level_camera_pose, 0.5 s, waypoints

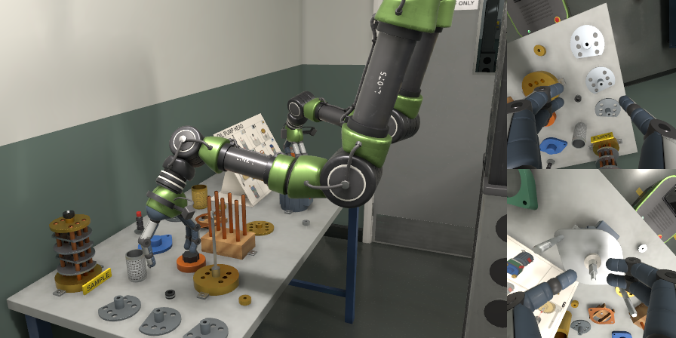R 129 484 1558, 1 100 -1, 35 -1 -94, 37, tips 0 -27 129, 12 27 131, -12 27 131. L -194 470 896, 0 100 0, -75 0 -66, 80, tips 0 49 146, 12 -48 147, -12 -48 147. Base. Camera 646, -1 30 95, 100 3 0
R532621639501600499535499406037t500500500i500500500m500500500 L452618474500600500425500434080t500500500i500500500m500500500 B500500500

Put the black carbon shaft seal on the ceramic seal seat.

R532603639500600498535499406039t500499500i500501500m500501500 L449625481500600500412500453041t500481486i500518485m500518485
